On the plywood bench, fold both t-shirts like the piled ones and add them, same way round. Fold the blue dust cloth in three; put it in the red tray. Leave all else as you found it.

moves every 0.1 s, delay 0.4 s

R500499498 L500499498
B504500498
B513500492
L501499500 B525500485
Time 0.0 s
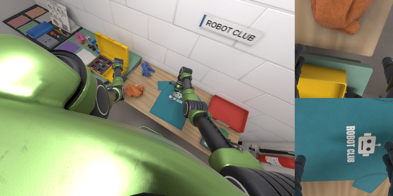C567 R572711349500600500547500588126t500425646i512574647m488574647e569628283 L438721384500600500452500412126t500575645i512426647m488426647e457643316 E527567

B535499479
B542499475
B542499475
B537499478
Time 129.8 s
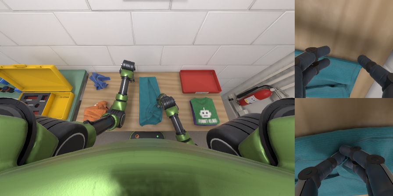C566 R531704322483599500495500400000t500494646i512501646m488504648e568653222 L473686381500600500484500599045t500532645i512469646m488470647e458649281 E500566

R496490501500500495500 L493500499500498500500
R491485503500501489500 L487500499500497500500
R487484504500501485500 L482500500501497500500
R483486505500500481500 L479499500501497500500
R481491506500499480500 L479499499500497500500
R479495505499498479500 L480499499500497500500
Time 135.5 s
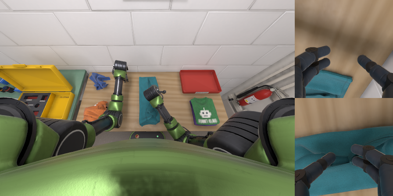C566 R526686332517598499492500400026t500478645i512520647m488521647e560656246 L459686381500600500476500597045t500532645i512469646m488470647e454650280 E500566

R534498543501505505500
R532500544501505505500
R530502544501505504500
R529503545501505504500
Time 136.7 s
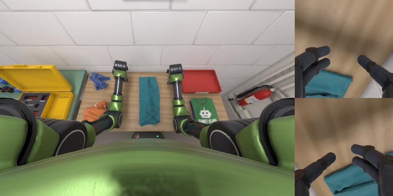C566 R557686372500600499477499403026t500478645i512520647m488521647e559652271 L459686381500600500476500597045t500532645i512469646m488470647e454650280 E500566

hold
hold
L506499493500501500500t500495500i500504500m500505500
L513499486500503500500
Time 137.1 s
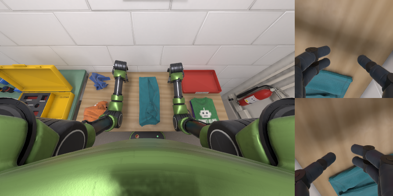C566 R559686374500600500476500403026t500478645i512520647m488521647e559651273 L459686381500600500476500597045t500532645i512469646m488470647e454650280 E500566

L522499477500505500500t500495500i500504500m500505500
L528499471500506500500t500496500i500504500m500504500
L532499468500507500500t500499500i500500501m500501500
L533500466500507500500t500495499i500503500m500504499
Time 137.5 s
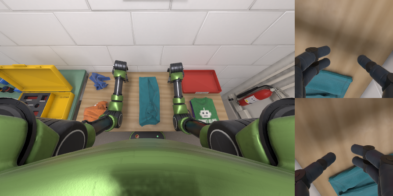C566 R559686374500600500476499403026t500478645i512520647m488521647e559651273 L459686380500600500476500597044t500531645i512470646m488470647e454650279 E500566

L533500466500507500500t500499500m500501500
L533500465500507500500t500495499i500504499m500504499
L533499465500507500500t500501500i500502500m500500501
L534499465500506500500
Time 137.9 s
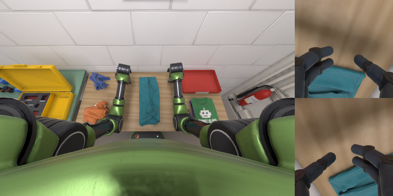C566 R559686374500600500476500403026t500478645i512520647m488521647e559651273 L467686372500600500482500598033t500525645i512474646m488476647e455652273 E500566

L534500465499506500500t500502501
L534500466499506500500
L533500466499506500500
L533500465500506499500
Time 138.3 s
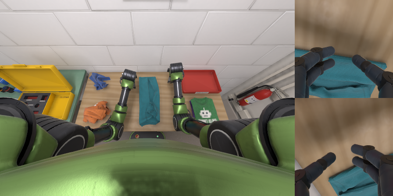C566 R558686374500600500476500403026t500478645i512520647m488521647e559651273 L478686361500600501490499599027t500522645i512477646m488478646e455654264 E500566

L533499465500505499500
L532500465500505499500
L533500465500505500500
L532502465499505500500
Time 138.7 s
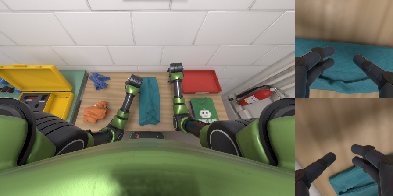C566 R558686374500600500476500403026t500478645i512520647m488521647e559651274 L490686348499600500497500600030t500524646i512477646m488477647e454655256 E500566

L533503465499504500500
L532504466500504499500
L532505465500504499500
L532507465500504500500
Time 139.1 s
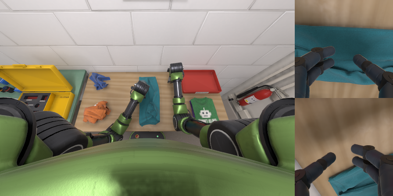C566 R558686374500600500476500403026t500478645i512520647m488521647e559651274 L501686337499600501503499600030t500524646i512477646m488477647e453656251 E500566

L532509465499504500500
L531512467499504500500
L527520471
L521527476
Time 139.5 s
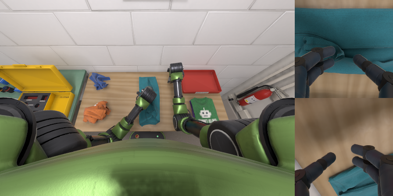C566 R558686374500600500476500403026t500478645i512520647m488521647e559651274 L511687326500600501508499600030t500524646i512477646m488477647e452656249 E500566

L510533483500500499500
L497533489500499499500
L480525494500497499500
L466515497500495500500
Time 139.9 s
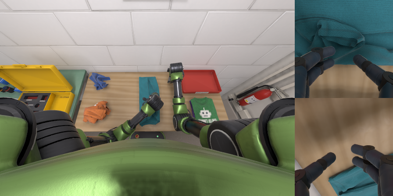C566 R558686375500600500476500403026t500478645i512520647m488521647e559651274 L520691316499600500512500599030t500524646i512477646m488477647e451656248 E500566

L457506499500494500500
L453503500500493500500
L452501500500493500500
L453500501501493500500
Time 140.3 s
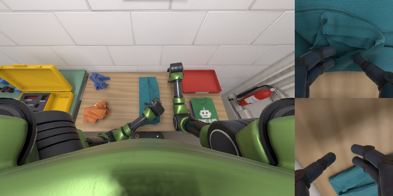C566 R558686375500600500476500403026t500478645i512520647m488521647e559651274 L521702312500600500511500599030t500524646i512477646m488477647e448656246 E500566

L457492504501494500500
L462484507501494500500
L469474512500495501500
L476469517500496501500
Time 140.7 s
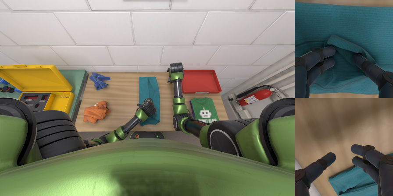C566 R559686375500600500476500403026t500478645i512520647m488521647e559651274 L505703312500600499502501600030t500524646i512477646m488477647e439654237 E500566

L479470524500497501500
L480475531500496500500
L480481537500496500500
L480486540500496501500
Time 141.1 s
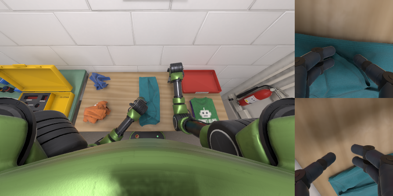C566 R559686375500600500476500403026t500478645i512520647m488521647e559651274 L494699315500600500497500600030t500524646i512477646m488477647e437654233 E500566

L483489542500497501500
L485490543501497501500
L487492544501497500500
L488493544501497500500
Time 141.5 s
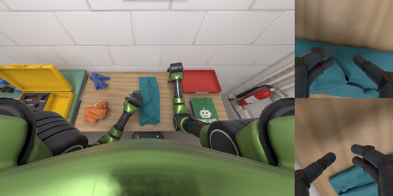C566 R558686375500600500476500403026t500478645i512520647m488521647e559651274 L487691324500600500492500600030t500524646i512477646m488477647e443655236 E500566

L490494545
L491495545501498500500
L493496546501498500500
L494497545500498500500
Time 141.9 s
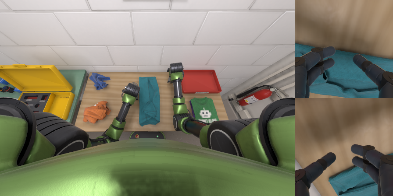C566 R558686374500600500476500403026t500478645i512520647m488521647e559651274 L481687341500600500488500599030t500524646i512477646m488477647e451656249 E500566

L496498538500498500500
L497498529
L498499516
L499499507
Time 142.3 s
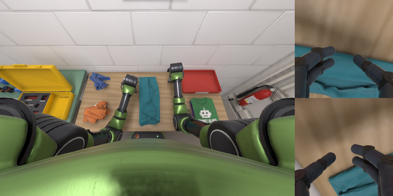C566 R558686374500600500476500403026t500478645i512520647m488521647e559651274 L479686356500600500486500599030t500524646i512477646m488477647e455654262 E500566

L500499501
hold
hold
hold
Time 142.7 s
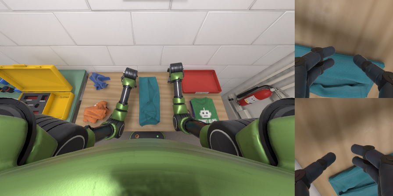C566 R558686374500600500476500403026t500478645i512520647m488521647e559651273 L478686365500600499485501599030t500524646i512477646m488477647e456653268 E500566

R493500503500499500500t500498500i500503500m500502500 L503500505
R485500507500499501500 L506500511
R475500511501498502500 L511500518501501498500
R467501515501497503500 L514501524501502497500
R463502517501497503500 L515503527501502496500
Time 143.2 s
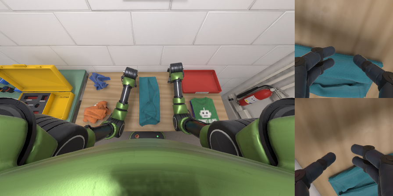C566 R558686374500600500476500403026t500478645i512520647m488521647e559651274 L478686366500600500485500599030t500524646i512477646m488477647e457653269 E500566

R461503517500497503500 L515505528500502496500
R461504516500497504500 L515507528500502496500
R460505516501496504500 L515508527501502496500
R461507515501496504500 L515510526501502496500
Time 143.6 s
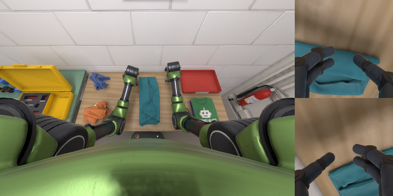C566 R550686379498600500478500402030t500476645i512523647m488523647e556649278 L482686372502600500486500599030t500524646i512477646m488477647e459651275 E500566

R462510514501496504500 L514513525501502496500
R465517512501496504500 L512517523501502496500
R469523510501496504500 L510520520501502496500
R476523508 L507519514
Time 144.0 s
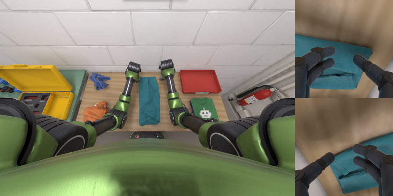C566 R539688384494600500481499402030t500476645i512523647m488523647e554647282 L487688380506600500488501599030t500524646i512477646m488477647e461648281 E500566

R483519505501498503500 L505515510501501498500
R491511502 L503510504
hold
hold
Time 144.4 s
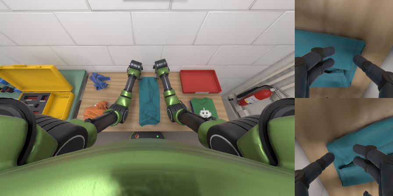C566 R526694389490599500487499401030t500476645i512523647m488523647e550644287 L492695389511599500490501600030t500524646i512477646m488477647e463645289 E500566

R499500499500500500500
hold
hold
R500499499
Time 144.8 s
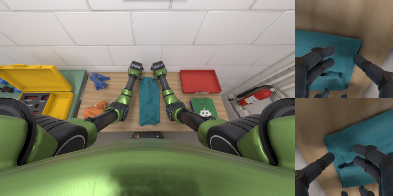C566 R523698390488599501488499401030t500476645i512523647m488523647e549644288 L493698391512599500491501600030t500524646i512477646m488477647e463644290 E500566

R501501499 L500501500
R501504499 L500504500
R501509499 L500509500
R500513499 L500514500499500500500
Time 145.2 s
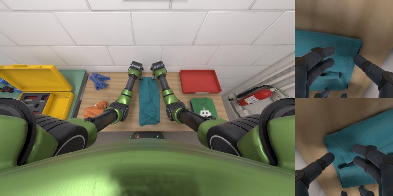C566 R523698390488599501488499401030t500476645i512523647m488523647e549644288 L493698391512599500491501600030t500524646i512477646m488477647e463644290 E500566

R500515500 L500515499
R500513499 L499514499
R500509500500500500500 L499509499
hold
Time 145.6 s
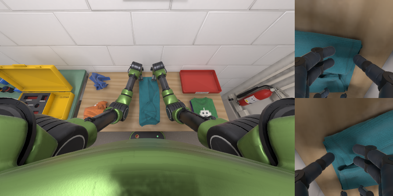C566 R523700390488599501488499401030t500476645i512523647m488523647e549644288 L493700391512599500491501600030t500524646i512477646m488477647e463644290 E500566

L500501499
hold
hold
hold
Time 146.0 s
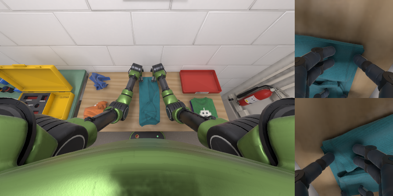C566 R523705390488599500488499401030t500476645i512523647m488523647e549644288 L493705391512599499491502600030t500524646i512477646m488477647e463644290 E500566

R500500499 L500500499
R500501499 L500502499
L500503499
R500501499 L501503499
R500501499 L501503499
hold
R500501499
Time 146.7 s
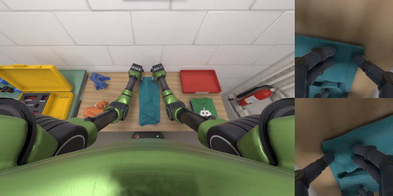C566 R523705390488599500488499401030t500476645i512523647m488523647e549644289 L493705391512599499491502600030t500524646i512477646m488477647e463644291 E500566

R500501499 L500502499
Li500499501
hold
Lt500501500
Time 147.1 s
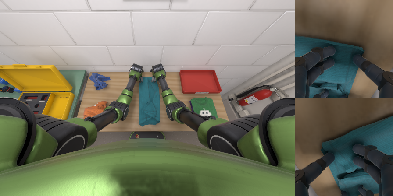C566 R523706391488599500488499401030t500476645i512523647m488523647e549644289 L493706391512599500491501600029t500524646i512477646m488477647e463644291 E500566

hold
hold
R500501499 Li500499500
L500503498
hold
R499501499
R499502499 Lt500502500
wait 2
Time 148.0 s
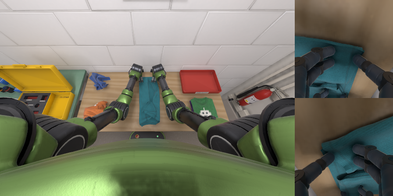C566 R523706391488599500488499401030t500476645i512523646m488523647e549644289 L493706391512599500491501600029t500524645i512477646m488477647e463644291 E500566

hold
Rt500504500i500496500m500495500 L500502498t500497501i500504501m500506500
R500502497 L501502497
R500502496t500504500i500496500m500495500 L501503495t500496500i500504500m500506499
R500502495t500504500i500496500m500495500 L501503494t500495500i500506500m500507499
R499502495t500504500m500495500 L500503493t500495500
R499502494t500504500i500497501m500495500 L500503494t500495500i500504500m500505500
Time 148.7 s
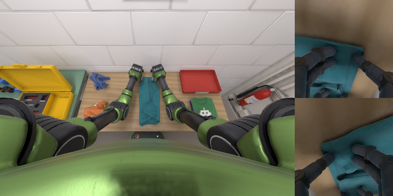C566 R523706391488599500488499401025t500478645i512521646m488520647e549644289 L493706391512599500491501600026t500523646i512479647m488481647e463644291 E500566

R499502494t500504500i500497501m500495500 L500503494t500495500i500505500m500505500
R499502494t500504500i500497501m500495500 L501503494t500495500m500505500
R500502495t500504500i500497501m500495500 L501503494t500495500i500504500m500505500
Rt500505500i500497501m500495500 Lt500495500i500504500m500505500
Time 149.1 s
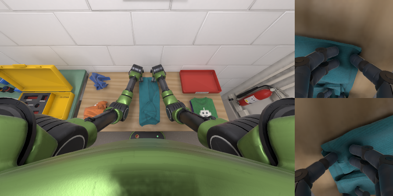C566 R523706389488599500488499401016t500482645i512516646m488515647e549644288 L493706390512599500491501600015t500518646i512484646m488487646e463644290 E500566

Rt500505500i500497501m500495500 Lt500495500i500504501m500505500
Rt500505500i500497501m500494500 Lt500499500i500504501m500506500
Rt500505500i500496501m500494500 Li500505500m500506500
R500503499t500505500m500494500 Li500506499m500506499
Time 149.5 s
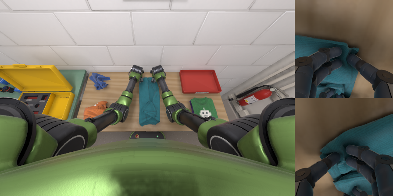C566 R522706388488599500488499401006t500487645i512511646m488509647e549645287 L493706389512599500491501600007t500514646i512488646m488491647e463645289 E500566

Rt500506500i500495500m500495499 Li500506500
Rt500507499i500501500 Li500506500m500504499
Rt500506497i500497499m500493497 Li500504500
Rt500511494i500492497m500488495 Lt500493497i500505497m500507497
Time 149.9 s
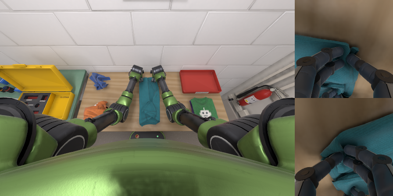C566 R522706388488599500488499401000t500491646i512508646m488505648e549645287 L493706389512599500491501600003t500513646i512491647m488495648e463645289 E500566

Rt500516491i500488495m500484492 Lt500487494i500509495m500511494
Rt500517491i500488495m500483492 Lt500483493i500512494m500514493
Lt500484493
hold
hold
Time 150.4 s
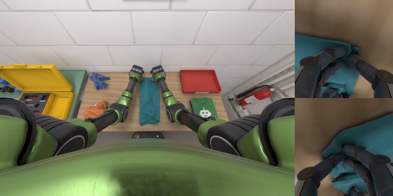C566 R522706388488599501488499401000t500492646i512506646m488505648e549645287 L493706389512599500491501600000t500513646i512494647m488497648e463645289 E500566

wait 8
R500496498 L499497497500501499500
R501490496 L499491495501501499500
R501481493501500500500 L499482492502500499500
R500473489502500500500 L500475488503500500500
R500469485504501500500 L500470485504500500500
R500469482504501500500 L500470481504500500500
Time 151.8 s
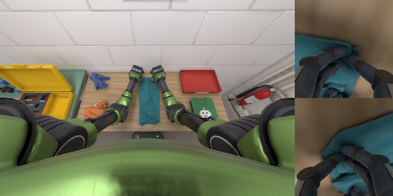C566 R522706388488599500488499401000t500493646i512504645m488504648e549645287 L493706388512599500492501600000t500512645i512495646m488498647e463645288 E500566

R500471480505501500500 L500471480505500500500
R500473478505500500500 L500474478505499500500
R500475476505500500500 L499476476505499500500
R500478475505500500500 L499477475505500500500
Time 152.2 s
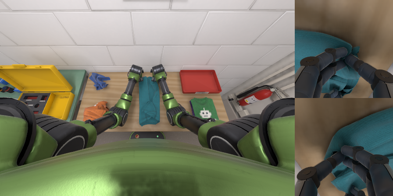C566 R523698384488599503487502401000t500493646i512504645m488504648e550647282 L493698384513599503492498600000t500510644i512497646m488498647e462647283 E500566

R500482477505500500500 L500481477505500500500
R500487482504500500500 L500486482504500500500
R501492489 L500492489
R500496495
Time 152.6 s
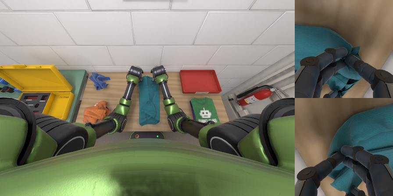C566 R522688376488599510487508401000t500493646i512504645m488504648e552651272 L493688377513599510491491599000t500510644i512497646m488498647e459651273 E500566

R500499498
hold
hold
hold
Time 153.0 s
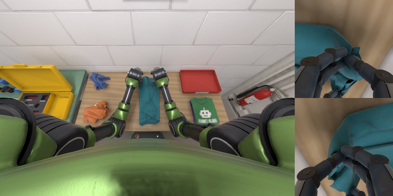C566 R522685372488598514487512402000t500493646i512504645m488504648e553652268 L493685373513598514491488599000t500510644i512497646m488498647e458653269 E500566

hold
hold
hold
hold
hold
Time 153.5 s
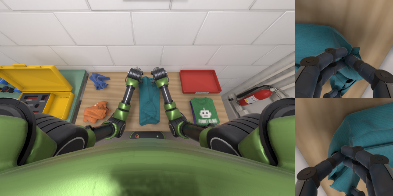C566 R522685372488598513487512402000t500493646i512504645m488504648e553653267 L493685372513598513491488599000t500510644i512497646m488498647e458653269 E500566

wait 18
R500498498 L500498498
R501494494502500500500 L500494494502500500500
R501488490504500500500 L499488490504500500500
R502481483507501500500 L499480483506499500500
R502474477509501500500 L499474477508499501500
R503472472510501500500 L498472473509499501500
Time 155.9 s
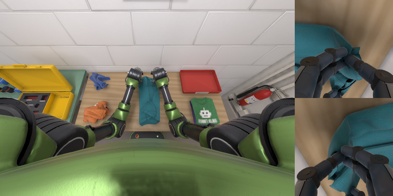C566 R522685372488598513487512402000t500493646i512504645m488504648e553653267 L493685372513598513491488599000t500510644i512497646m488498647e458653269 E500566

R503471470510501500500 L498472471510499500500
R502473469511501500500 L498473469511499500500
R502475470511501500500 L498475470511499500500
R501480473510500500500 L499479473510500500500
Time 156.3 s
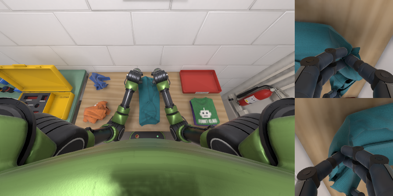C566 R523677366488597522486521403000t500493646i512504645m488504648e555654259 L492677366512597522490479597000t500510644i512497646m488498647e456654261 E500566

R501485479507500500500 L499484479507500500500
R500491487504500500500 L500491487504500500500
R500495494502500500500
L500499498
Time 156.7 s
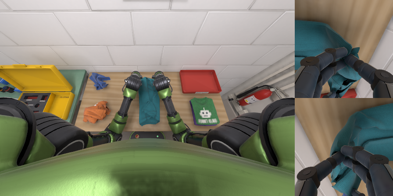C566 R523670357489594533485531406000t500493646i512504645m488504648e558655250 L492670358512594532489469594000t500510644i512497646m488498647e453655253 E500566

hold
hold
hold
hold
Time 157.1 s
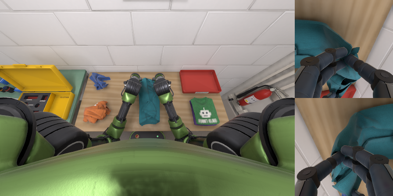C566 R524667354489592538486536408000t500493646i512504645m488504648e561656244 L491667354512592537489464593000t500510644i512497646m488498647e450656247 E500566

hold
B499500500
B492500500
B478500500
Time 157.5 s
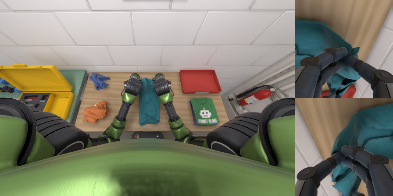C566 R523667354489592538486536408000t500493646i512504645m488504648e561656244 L491667354512592537489464593000t500510644i512497646m488498647e450656247 E500566

B462500500
B450500500
B443500500
L500498497501500500500 B442500500
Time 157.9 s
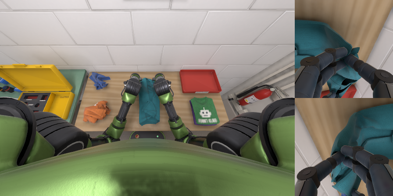C566 R523667353489592537486536408000t500493646i512504645m488504648e561656243 L491667353512592536489465593000t500510644i512497646m488498647e450656246 E500566

B446500500
B456500500
B470500500
B486500500
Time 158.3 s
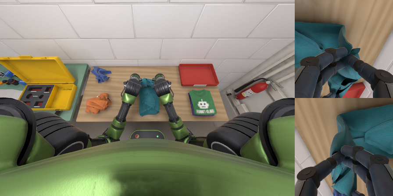C566 R523666353489592538486537408000t500493646i512504645m488504648e561656245 L491666354512592537489464593000t500510644i512497646m488498647e450656248 E500566

hold
hold
hold
hold
